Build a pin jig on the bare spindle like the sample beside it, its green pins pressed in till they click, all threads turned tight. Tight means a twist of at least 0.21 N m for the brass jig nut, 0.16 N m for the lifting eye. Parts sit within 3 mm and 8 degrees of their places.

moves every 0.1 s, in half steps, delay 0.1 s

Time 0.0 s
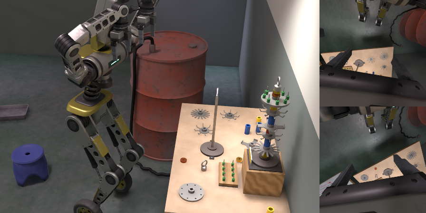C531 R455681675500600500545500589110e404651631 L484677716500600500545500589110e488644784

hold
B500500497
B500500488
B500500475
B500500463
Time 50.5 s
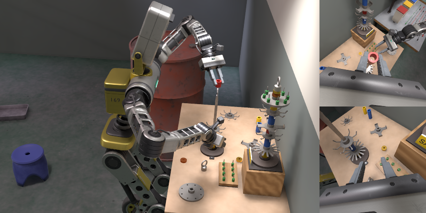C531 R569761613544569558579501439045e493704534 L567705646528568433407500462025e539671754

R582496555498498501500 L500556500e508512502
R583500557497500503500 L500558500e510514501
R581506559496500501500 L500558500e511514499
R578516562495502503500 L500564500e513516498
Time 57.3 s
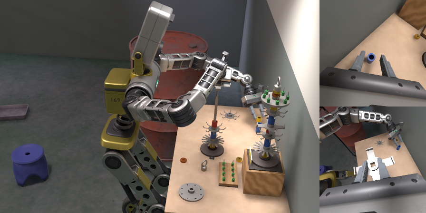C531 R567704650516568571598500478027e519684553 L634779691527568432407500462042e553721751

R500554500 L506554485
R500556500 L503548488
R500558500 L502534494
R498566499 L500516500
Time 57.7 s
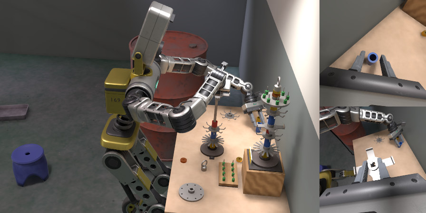C531 R567716650516568571598500478027e519689551 L635789688527568432407500463042e555727745

R500576500e502522494 L500504500500500500460
R500586500 L500502500500500500460
R500594500 L500502500500500500467
R500594500
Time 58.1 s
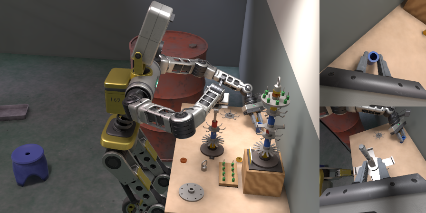C531 R567734650516568572598500478027e520695549 L635790688528568432407500463026e555729743

R500586500
R500564500
R500540500
R501518498
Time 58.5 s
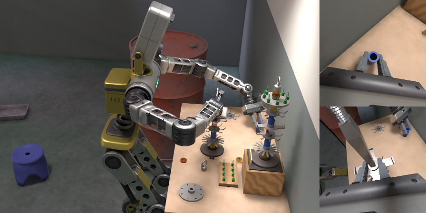C531 R567750650516568572598500478027e521703549 L635790688527568432407500463026e555729744

R501506498
R500502500498502501500
hold
hold
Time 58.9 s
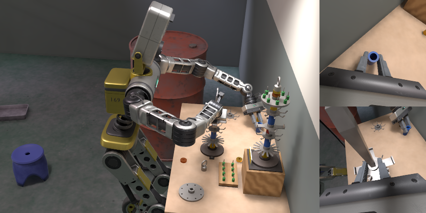C531 R567752650517568571597500477027e522704549 L635790688528568432407500462026e555729743

R500502500500500500519 L500480500
L498456499
L486428492e496446536
R499496496 L471412485
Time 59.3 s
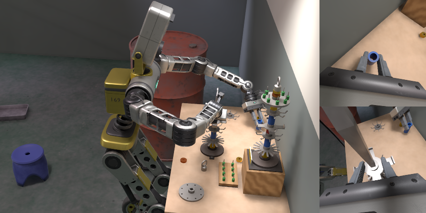C531 R567752650517568571597500477046e522704549 L635784688527568432407500462026e554726746

R497484482 L454408480
R492474469 L441412475
R489468459 L436414471500500500500
R489468457 L436416469
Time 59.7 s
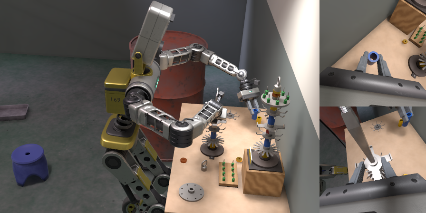C531 R566748645517568571597500477046e518703547 L624764683528568432408500462026e550711757

R492474464 L436418471
R492484471500498500500 L436418471499500502500
R483498451500496500500 L437416472e477444514
R472510425 L438416470
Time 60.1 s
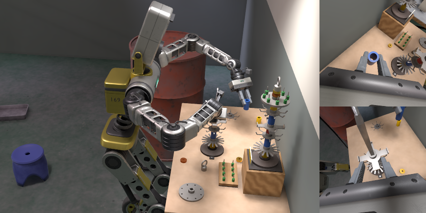C531 R564743637516568571598500478046e511703542 L610745677528568432408500461026e544699764

R464520408500498500500 L438414470
R458530407 L439414472
R456534408 L441414473
R454536408 L440414468
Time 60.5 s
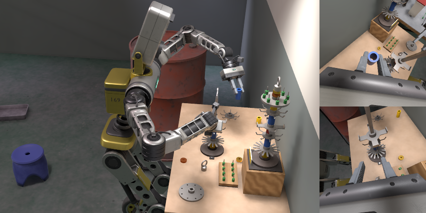C531 R555748617515568571598500479046e493707534 L596726670528568433408500461026e539688766

R456538408500502500500 L440418464502502501500e485450487
R458542409502504501500 L439422459e487446482
R459546411 L437426453
R461550412499502502500 L436430446
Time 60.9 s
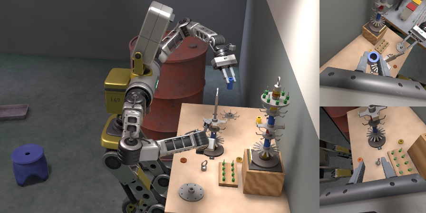C531 R545757596517567572597500477046e472710531 L583708662528569433408500462026e536677764

R463554412498504501500 L435436444
R464556415 L439444443498500499500
R465556419500502500500e469502508 L458470452
R470558425500504500500e478506504 L476498466e498478477
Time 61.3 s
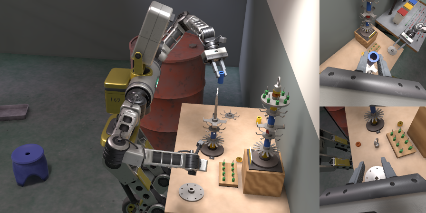C531 R537769577518568571597500475046e460709532 L569695650528568433408501462026e534666756

R480556455 L492506483e499486487
R494546486 L497502495
R498530499498500501500
hold
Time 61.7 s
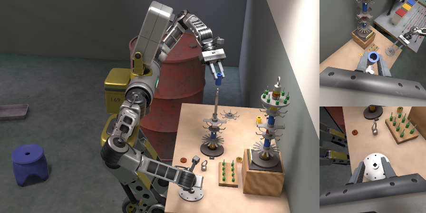C531 R534780569519568571596500474046e458710532 L567696646528568432408500462026e534663753

hold
hold
L502516501
L502534501
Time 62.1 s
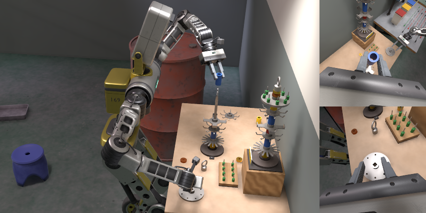C531 R534780569519568570596500473046e459710532 L567696646528568432408500462026e534663753

L502548501
L500552500
L500554500
L500556500
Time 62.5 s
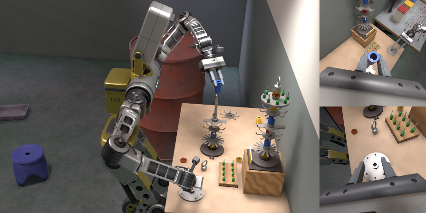C531 R534780569519568570596500473046e458710532 L567707646528568432407500462026e535665754

L500558500e507504496
L500564500e509502492
L500578500e513504485
L502590501e520508481
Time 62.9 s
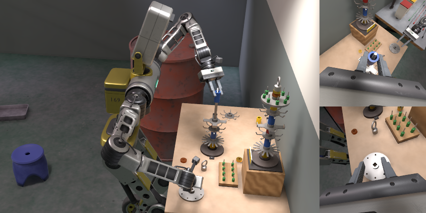C531 R534780569519568570596500473046e459710532 L567721646528568432408500462026e537666752

L502588501e526516481
L500578500e532528484
L500558500
L500536500
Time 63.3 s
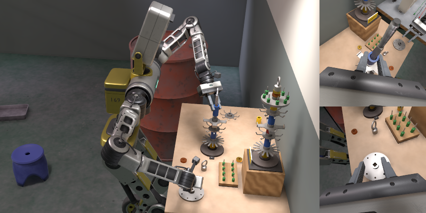C531 R534780569519568570596500473046e458710532 L567739646528568432407500462026e543670749

L500518500500500500500
hold
hold
L500500500500500500519
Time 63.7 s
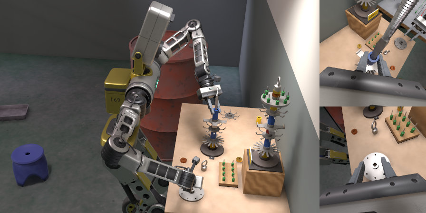C531 R534780569519568570596500473046e458710532 L567743646528568432407500462026e546675749

hold
hold
hold
L499498502
L496488515
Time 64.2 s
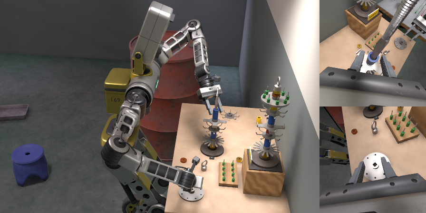C531 R534780569519568570596500473046e458710532 L567743646528568432407500462045e546675749

L490476528e472488533
L485468537e466496546
L482468541e464508552
L487474532e473514544
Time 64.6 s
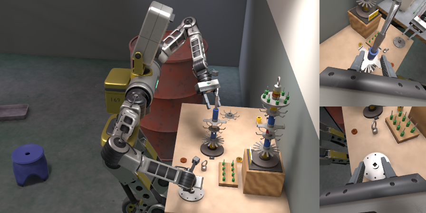C531 R534780569519568570596500473046e458710532 L565737653528568432408500462045e540674755

L495486526e480518534
L511500543502500501500
L523510565e466552561
L533526580e460570567
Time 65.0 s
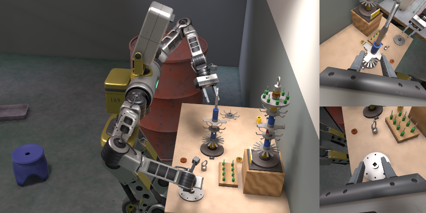C531 R534780569519568570596500473046e458711532 L565735662528568433408500462045e534678765

L540540584501498502500e458574561
L542546585500494500500e453578553
L540550584499490498500
L538554584497486497500
